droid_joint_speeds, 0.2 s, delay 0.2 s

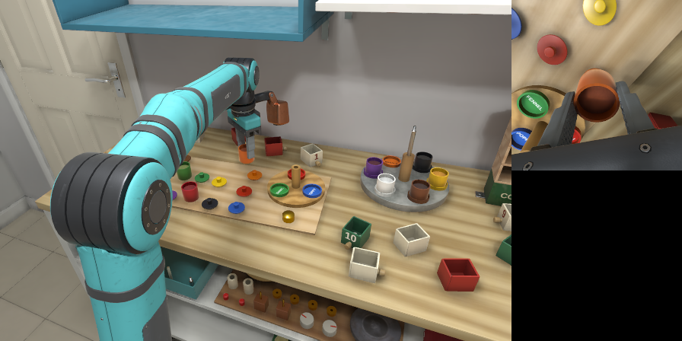R joints 10 7 90 0 82 45, 724 -117 108, 0 1 -100, 82 57 0, 44. Camera -154 -244 641, 82 10 -57, 8 -100 -6

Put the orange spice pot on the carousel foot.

[0.33, 0.11, -0.16, 0.01, 0.08, -0.14, 0.69]
